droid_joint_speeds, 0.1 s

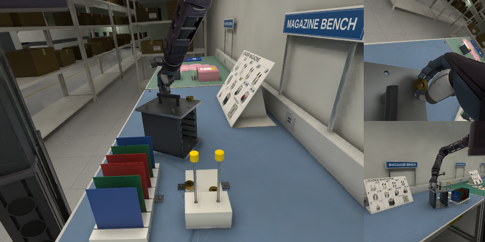R joints 76 28 -127 100 71 -14 -8, 378 3 183, 0 0 -100, 4 100 0, 20, tips 11 22 105, 19 55 105, 5 55 105, -9 36 47, -18 35 42. Torso joints 928. Base. Camera 78 -677 415, 43 80 -43, 87 -49 -6

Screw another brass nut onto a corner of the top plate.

[-0.65, 0.29, 0.83, 0.24, -1.12, -0.66, 1.02, 0.94, 0.011, -0.005, 0.006, 0.000, 0.000, 0.000, 0.000, 0.000, 0.000, 0.000, 0.000, 0.000, 0.000, 0.000, 0.000, 0.001, 0.000, 0.000, 0.00]
